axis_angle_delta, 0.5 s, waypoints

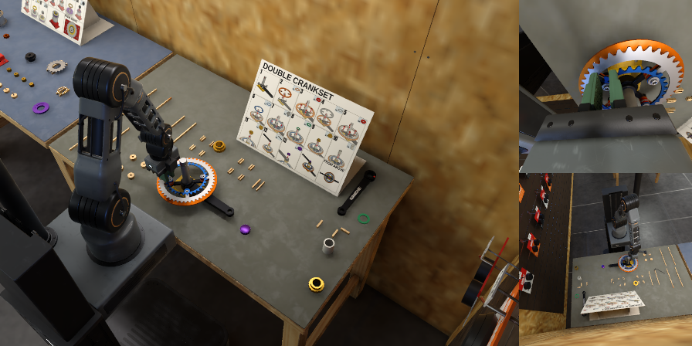R 340 79 74, 0 0 -100, 100 -2 0, 14. Base. Camera -278 -723 1273, 51 36 -78, 58 -82 0

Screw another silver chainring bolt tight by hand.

position: -1.3 -0.7 0.0; rotation: 0.00 0.00 1.00 61.0
base: 0.0 0.0 0.0
